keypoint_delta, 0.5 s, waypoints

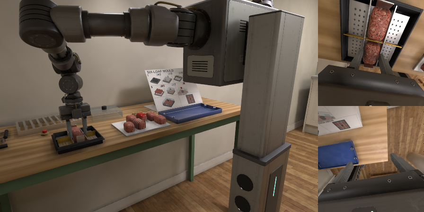R 424 74 1372, 0 100 0, 80 0 60, 110. L -344 305 748, 0 100 1, 84 0 55, 46. Base. Camera 1237, 0 25 97, 100 2 0

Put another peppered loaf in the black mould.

R500500500 L565458545502500496499500500
